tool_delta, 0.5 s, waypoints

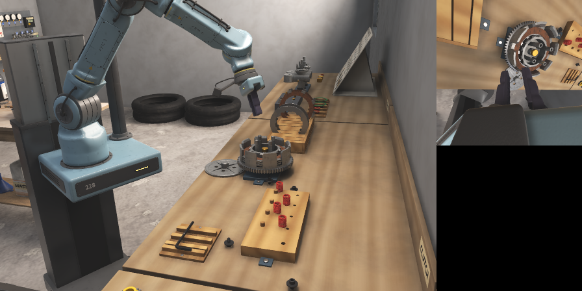R 92 320 1113, 23 91 -35, 19 -39 -90, 20. Base. Camera 460, -2 35 94, 100 5 0

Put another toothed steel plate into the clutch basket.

R584441460524512561494 B500500500
